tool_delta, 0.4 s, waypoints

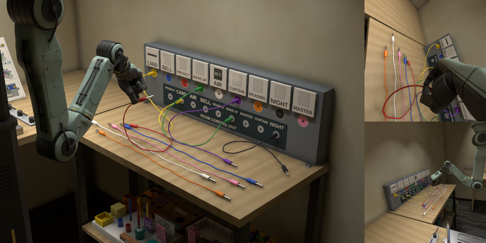R -164 648 1686, 36 93 -2, 5 1 100, 0, tips 21 47 128, 25 65 131, 8 53 82, -14 49 73. Camera 1620, 0 39 92, 100 0 0

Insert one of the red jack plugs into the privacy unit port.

R569588485493503481501t501503499i501496498m500500500r500500500
